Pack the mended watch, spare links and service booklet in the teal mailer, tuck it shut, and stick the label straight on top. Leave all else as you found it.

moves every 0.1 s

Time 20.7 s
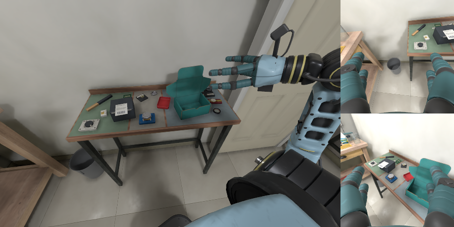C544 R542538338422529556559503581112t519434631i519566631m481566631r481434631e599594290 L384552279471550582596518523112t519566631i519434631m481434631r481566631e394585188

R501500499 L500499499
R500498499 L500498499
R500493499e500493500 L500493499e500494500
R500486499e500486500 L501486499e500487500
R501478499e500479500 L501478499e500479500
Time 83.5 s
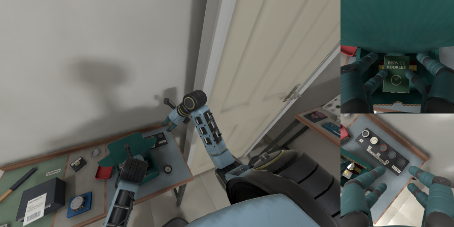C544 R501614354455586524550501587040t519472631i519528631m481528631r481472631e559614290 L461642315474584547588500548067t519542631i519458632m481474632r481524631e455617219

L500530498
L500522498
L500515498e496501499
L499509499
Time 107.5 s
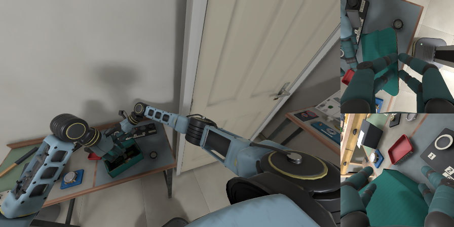C545 R431636347430564469530566569084t518450631i519550631m481549631r481450631e531586319 L450614316528594519556501417000t518510630i519494629m481487630r481509631e412594240

Lt500497499i500504498m500507498r500492497
Lt500492496i500511494m500513494r500486493
Lt500490495i500515492m500517492r500482490
Lt500494497i500510495m500515494r500485492
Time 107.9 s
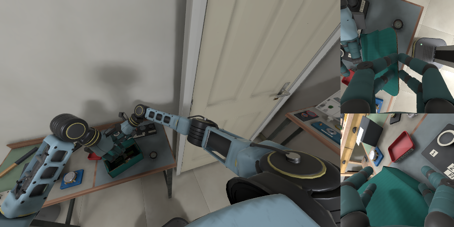C545 R432637345430565470529565570084t518450631i519550631m481549631r481450631e533587319 L450614316528594519556500417000t518508629i519496628m481487630r481508630e411594240

Lt500501501i500499500m500505499r500495498
Lt500504502i500496502m500501500r500498500
R500499498500499501500 L501501498501499501500i500496501r500498499
R498499495500497501500 L502504497507496505500t500501500i500499500m500503499r500496498
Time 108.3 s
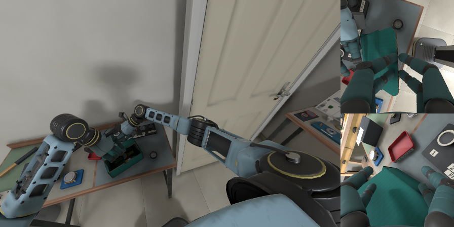C545 R432637345430564469529565570084t518450631i519550631m481549631r481450631e532587319 L450614316527594520556501417001t518510630i519493629m481487630r481509631e411594240

R498499492500495501500 L503506495512495508500t500495497i500507496m500510496r500489494
R499499492501495500500 L505508494514496509500t500490495i500515493m500517493r500482491
R501499493 L505510492514498510500t500489495i500516492m500519491r500480490
R501500495501498500500 L506514492513499510500t500495498i500508497m500512495r500487494
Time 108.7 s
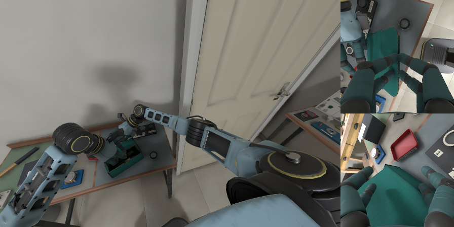C545 R431637343431564466526565572084t518450631i519550631m481551631r481450631e531586319 L451617315518593533559517421000t518508628i519497627m481488629r481507629e410597235

R501500497501499501500 L506514492511500508500t500502501i500497501m500502499r500497499
R501500498 L505511495508500505500t500504502i500495502m500500501r500499500
Rm500498501 L502507497t500503501
Lt500501500i500499500m500502499r500496498
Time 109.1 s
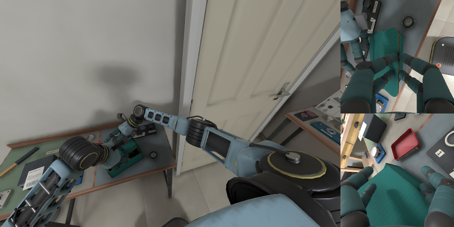C544 R431637343431564466524564573084t518450631i519550631m481552631r481450631e531587319 L452620314511590542558529423000t518510630i519494629m481488629r481509630e409599230

Lt500493497i500510496m500510496r500487494
Rm500497501 Lt500487494i500518490m500518491r500479488
Lt500486493i500520488m500521489r500476486
Rm500497501 Lt500493497i500511494m500514494r500484492
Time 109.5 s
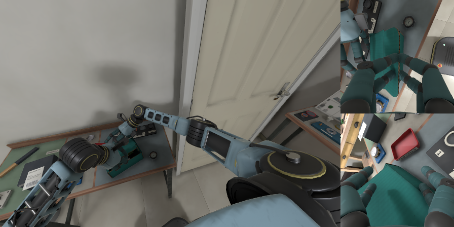C544 R432637343431564466524564573084t518450631i519550631m481551631r481450631e531587319 L452620313510590543557530424000t518507628i519497627m481490629r481507629e409599229

Lt501500500i500501499m500504498r500494497
Rm500496500 L501502499500500500500t500504502i500495502m500498501r500499500
R501500498500500500500 L502507497504500503500t500504501i500495502r500499500
R501500498501499500500 L503512496508500506500m500499501
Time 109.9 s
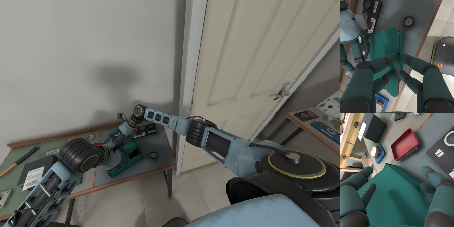C545 R432637343431564466524564573084t518450631i519550631m481550631r481450631e531587319 L452620313510590544557531424001t519510630i519493629m481489629r481508630e409600229

L504517494513500510500t500495498i500507497m500509497r500489495
R501500498501499501500 L504519495517500513500t500487494i500518490m500518491r500479488
R501500498501499501500 L503520496519500515500t500483491i500525484m500524486r500472482
L502518498519501514500t500486493i500519488m500522488r500475485
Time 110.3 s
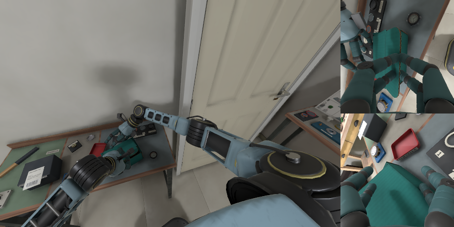C544 R432637343431564466523563574084t518450631i519550631m481552631r481450631e531587319 L453625312501584555553546429000t519508628i519497627m481491628r481507629e409602223

R501500497m500495501 L501513500514501510500m500520489r500477486
Rm500493502 Li500517489r500478487
Rm500491502
Rm500490502 Li500518490m500519490
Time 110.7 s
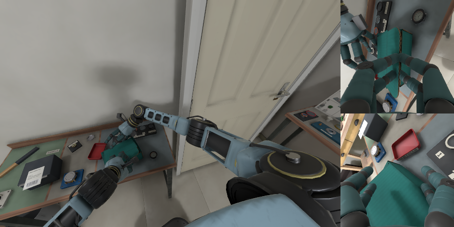C544 R432637343431564466521562575084t518450631i519550631m481555630r481450631e531587319 L453628312493574566547561437000t519508628i519497627m481492628r481506629e409604218

Rm500489502 Lt500487494
Rm500488502 Li500517490
Rm500487502 L498504503501499501500m500518490
R501501497499500500500m500487501 L497509504507499505500m500518491
Rm500486501 L496514506513499510500t500488495i500516490m500517491r500479488
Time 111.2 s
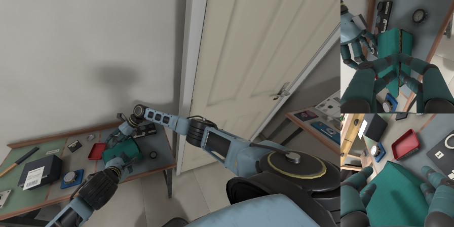C544 R432637343431564467521562576084t518450631i519550631m481554631r481450631e531587319 L453628311492573568547563438000t519508628i519497627m481492628r481506629e409604217

R501501496500500500500 L494518508516500512500
R501502495499500500500m500484502 L493519510516500513500i500516491e503504490
Rm500481502 L491519512513500511500
Rm500477503 L489518515510499508500
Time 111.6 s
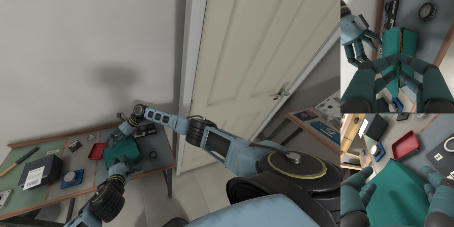C544 R432637344431565467518560578084t518450631i519550631m481561629r481450631e531586320 L453633313484560579537577449000t519508628i519498627m481491628r481506629e410605213

Rm500473503 L488516517507499505500
Rm500469503 L488514518
R501504493m500466503 L490511516t500486494m500520491r500476486
Rm500464503 L492508512t500484493i500513491r500473483
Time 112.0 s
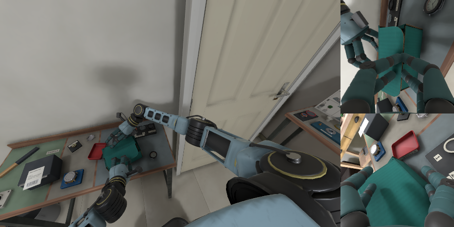C544 R432637345431565467517559579084t518450631i519550631m481562628r481450631e530586320 L450636315481553582533583454000t519511629i519501626m481490626r481512632e410606213

Rm500463502 Lt500483492i500514491m500521492r500469481
R500502493496503499500m500463501 Lt500482491i500514490r500467479
Rm500464501
Rm500464500 Li500513491m500519494
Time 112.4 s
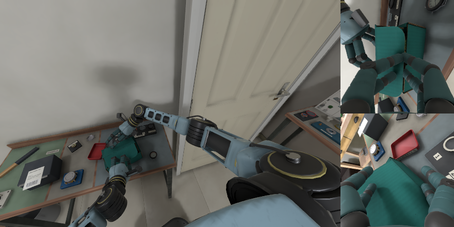C544 R432637344431565467518559578084t518450631i519550631m481554630r481450631e531586319 L449636316480553583531583454000t519512630i519502625m481491624r481516634e410606213

Rm500464500 Lt500501499i500500501m500502500r500492496
Rm500464499 Lt500516501m500500501r500511500
Lt500517501m500498502r500510499
Rm500476497 Lt500513501i500501499r500509498
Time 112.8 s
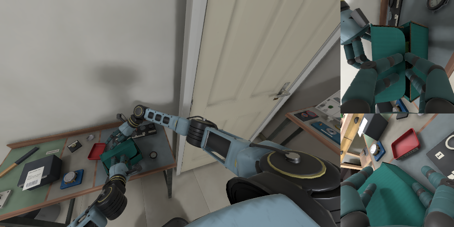C545 R432638343432565466519561577084t518450631i519550631m481533632r481450631e532587318 L449637317480553582533583454006t519524631i519502626m481496620r481524634e411606213

Rm500488498 Lt500505500r500511499
Rm500497499 Lt500501500r500506500
Rm500502500 Lr500502501
Rm500506500 Lr500499501
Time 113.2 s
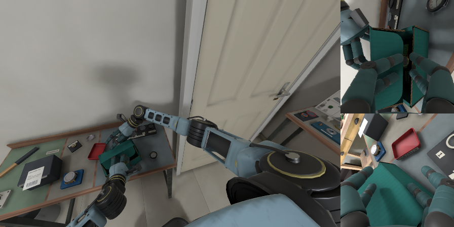C544 R432638342431564466520562576084t518450631i519550631m481529631r481450631e532587319 L449637317481554582534582454010t519529631i519502625m481495622r481532633e411606213

Rm500509500 Lr500498501
Rm500510500
Rm500510500 Lr500499500
Rm500508500
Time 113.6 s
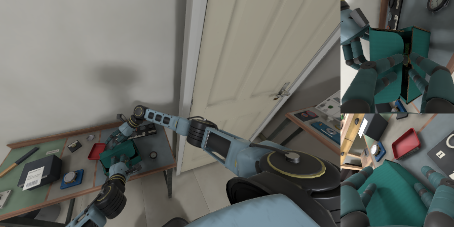C545 R432638342431564466520562576084t518450631i519550631m481543632r481450631e532587319 L449637317481554582534582454010t519529631i519502625m481492623r481531634e411606213

Rm500506499
Rm500504499
Rm500503499
hold
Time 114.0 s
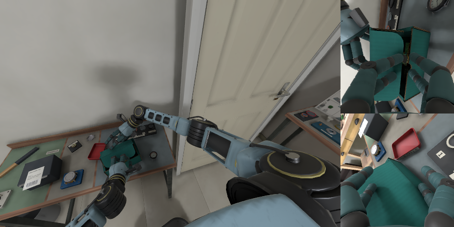C544 R432638342431564466520562576084t518450631i519550631m481550631r481450631e532587319 L449637317481554582534582454010t519529631i519502625m481492623r481530634e411606213

hold
Rm500501500
hold
Lt500496500i500493506m500492507r500487497
R501500499500502500500 L500500496500502500500t500495500m500491508r500486497
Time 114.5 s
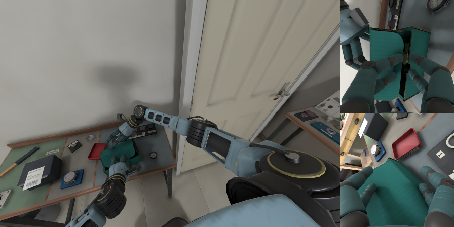C544 R432638343431564466520562576084t518450631i519550631m481551631r481450631e532587319 L449637317481554582534582454010t519528631i519502626m481491624r481529634e411606213

R501500499501504500500m500500501 L500499493500505500500t500495500m500492507r500487497
R501500499501506501500m500499501 L499500494500507500500t500495500m500497504r500491499
R500500498502506501500 L498500499500508500500t500495500m500500502r500494499
R500500498504504502500e511502502 L496502503500508500500t500495500m500502501r500495500
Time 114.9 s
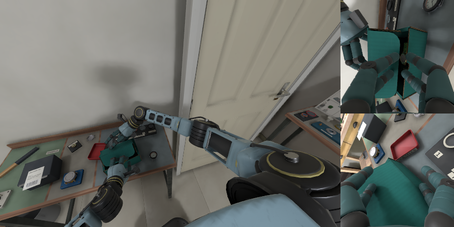C544 R432638343430564470524561576084t518450631i519550631m481551631r481450631e535588319 L449637316486554583532582452009t519521631i519496631m481486630r481515631e408604211

R501500497506502503500m500498500 L496503506500508500500t500495500m500503501r500495500
R502501496507499503500 L496504506t500495500m500503501r500495500
R503501495508496503500 L498504505t500495500m500503501r500495500
R502502494510493503500 L499503503t500495500m500502501r500495500
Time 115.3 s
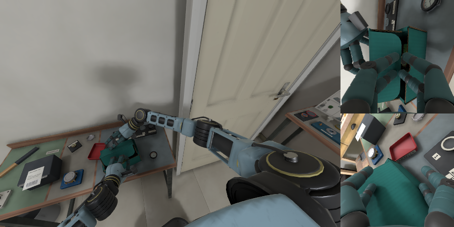C544 R432638342428564475522556580084t518450631i519550631m481551631r481450631e538589320 L448638317491554584528582450003t519515631i519496631m481494629r481510631e406602211

R501502494511491504500m500498500 L499503502t500495500m500501502r500495500
R500503494511490504500 L500502500t500495500m500501502r500495500
R500503494511490504500m500498500 L501501498t500495500
R499504494512489504500 L504499494t500495500
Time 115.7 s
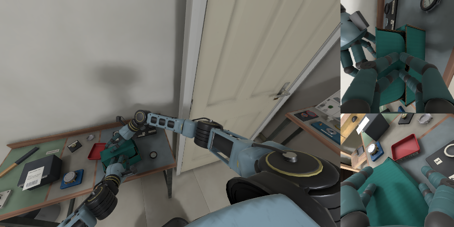C544 R432638341427564475512547587084t518450631i519550631m481550631r481450631e539589319 L448639318492554584528582450000t519510631i519495631m481497630r481509633e406602211

R498504494514488505500 L507497488t500494500
R498505493516486505500r500501500 L511494482t500493497i500510495m500508496r500485493
R497506493517485505500 L513492476t500495497i500508496m500506497r500488495e498499489
R497506493518485505500m500501500 L513491477t500498498i500506497m500504498r500492496
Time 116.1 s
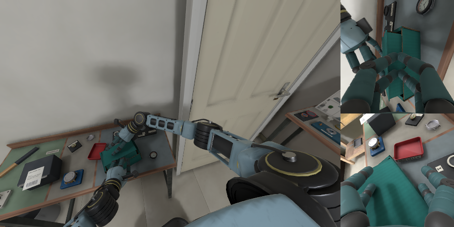C544 R431640339427564475498534594084t518450631i519550631m481549631r481449631e538590318 L450638313492554584528582450000t519507631i519495631m481496631r481507632e406603208

R496506494517486505500r500502500 L511492481t500497498i500506497
R497505495515488505500 L507494489
R497504496512490504500
R498503497508493503500r500502500 Lt500497499
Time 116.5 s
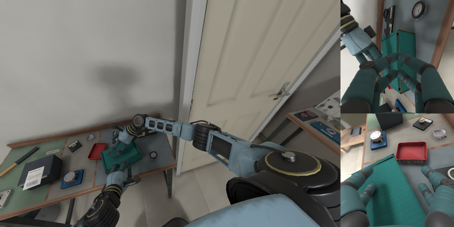C544 R430642338427564476483517597084t518450631i519550631m481550631r481449631e537591318 L453636309491554584528582450000t519507631i519495631m481495631r481507632e406603206

Li500505498
Lm500505497
R501501499r500503500 Lr500494497
Lm500504498
Lm500504498
Rt500504500i500497500m500496500r500507501 L500500499t500497499
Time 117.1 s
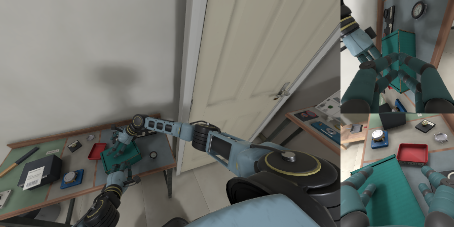C544 R429642337427564475479514597084t518450631i519550631m481550631r481449630e537591317 L453636309492554584528582450000t519508631i519495631m481495631r481507632e406603206

R501496500t500512500i500489500m500488500r500515501 L495500498t500501499i500500499m500500499r500498498
R501490500t500512500i500489500m500488500r500514501 L486500495501499501500t500508500i500491500m500490500r500508499
R501484500t500512500i500489500m500488500r500513501 L471501492502498503500t500514500i500483500m500483500r500516500
R500479499t500512500i500489500m500498500r500512500 L455502488502497504500t500514500i500483500m500483500r500516500
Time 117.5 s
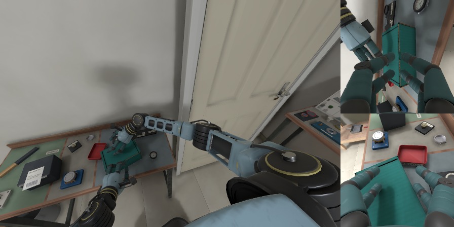C545 R430639337427564475479514597059t518464631i519539631m481538631r481462631e537591318 L447636307490553584528583451015t519517631i519485631m481484631r481516631e404601204

R504476502500506497500t500512500i500488500m500503500r500512500 L440504484503496505500t500509500m500489500
R509475505499513493500t500512500i500488500r500512500 L429504481503495506500r500505500e475466467
R514479510498522488500t500510500i500488500r500512500e517481516 L422504479504494507500i500498500e476463467
R517485513498527485500t500505500i500493500r500506500 L419504479504493507500t500499500e479462468
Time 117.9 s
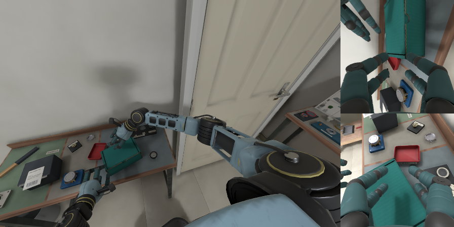C544 R432632340430570485495516599032t518478631i519526632m481542631r481476631e542587321 L425638302482549585525586455030t519523631i519477631m481477631r481523631e397592194

R518491514498530483500t500504500i500494500r500506500 L418505478504493507500e484464471
R518494515498531483500t500502499i500496499m500495500r500505499 L418504479504493507500m500501500r500499500
R518495515497532482500t500512496i500482494m500479498r500518494 L418505478504494507500i500501500
R518495516498532482500t500501500i500498500m500492500r500501500 L419504478504494507500
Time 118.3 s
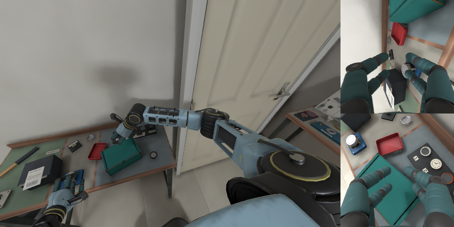C544 R438631345443582504530516594015t518485629i519516629m481532631r481486629e544582325 L399639295473544586522589461028t519522631i519477631m481477631r481523631e392581185

R518496516498532482500t500498501m500488500 L419505478504494507500
R518496516498532482500m500490500 L420504479504493507500
R518496516498531482500m500490500 L424504480504493507500
R518497516498531483500 L429504481503494507500e499494497
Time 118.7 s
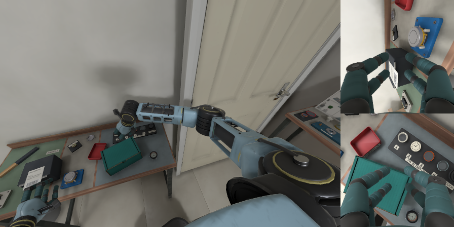C544 R444630351464592518562508578023t518480631i519520631m481522631r481481631e540578326 L374641289464538586517593466028t519522631i519478631m481478631r481522631e392575180

R515497513498526485500 L443503484502495505500
R512498510498521488500 L457502488502496504500
R508498506499513492500 L475501492
L488500496
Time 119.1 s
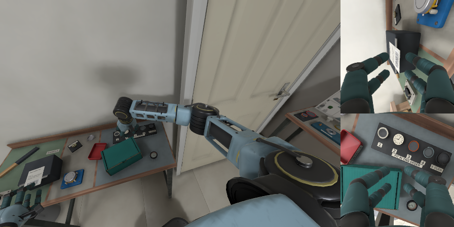C544 R448630354480595523577501563024t518480631i519520631m481520631r481480631e534576325 L361642286460535585515594469028t519522631i519478631m481478631r481522631e392574180

hold
L500499499
hold
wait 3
R503500500
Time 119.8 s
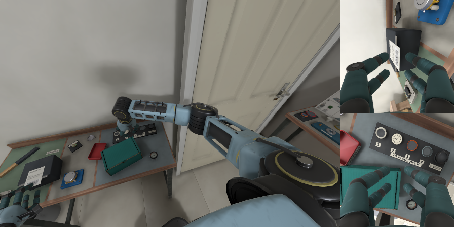C544 R448630354482596523579500562024t518480631i519520631m481520631r481480631e533576325 L359642285459534585515594469028t519522631i519478631m481478631r481522631e392574180

hold
hold
hold
hold
L500501503t500496500i500505500m500504500r500495500
